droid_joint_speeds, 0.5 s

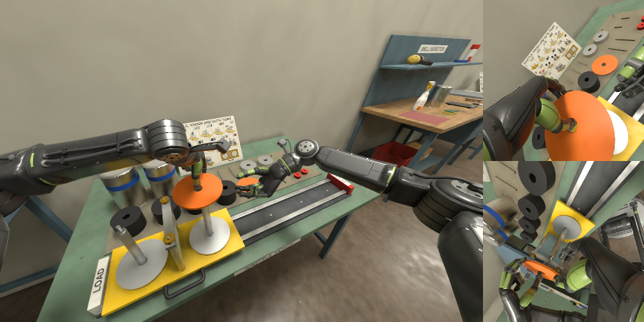R joints 88 37 -91 84 142 -62 106, 485 6 281, -26 96 8, -1 8 -100, 36, tips 15 21 124, 24 72 125, 6 72 125, -10 40 66, -21 39 59. L joints 102 41 -86 115 64 -88 77, 497 132 289, 4 0 -100, -100 -7 -4, 52, tips 14 -13 124, 24 -80 125, 6 -80 125, -10 -43 56, -22 -42 51. Torso joints 400. Base. Head 0 34. Camera 111 1 621, 82 0 -57, 0 -100 0

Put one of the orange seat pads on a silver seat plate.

[0.01, -0.09, 0.00, 0.01, -0.02, 0.06, 0.06, 0.62, 0.000, 0.000, 0.000, 0.000, 0.000, 0.000, 0.000, 0.000, 0.000, 0.000, 0.000, 0.000, 0.000, 0.000, 0.000, 0.00, 0.00, 0.00, 0.00, 0.00, 0.00, 0.00, 0.61, 0.003, 0.000, 0.000, 0.000, 0.000, 0.000, 0.000, 0.000, 0.000, 0.000, 0.000, 0.000, 0.000, 0.000, 0.000, 0.000, 0.000, 0.000, 0.000, 0.00, 0.00]
